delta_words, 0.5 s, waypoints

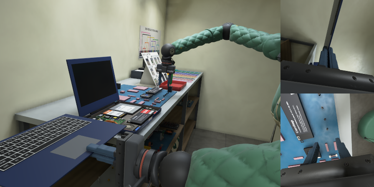R 167 246 1335, -3 100 1, 93 4 -37, 47. L -98 254 457, -93 0 37, 0 -100 0, 3. Base. Camera 343, 1 23 97, 100 -6 0

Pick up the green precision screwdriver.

R right 51 away 132 tipnear 1 tipright 2 close 1 L up 1 tipleft 1 close 3 B500500500
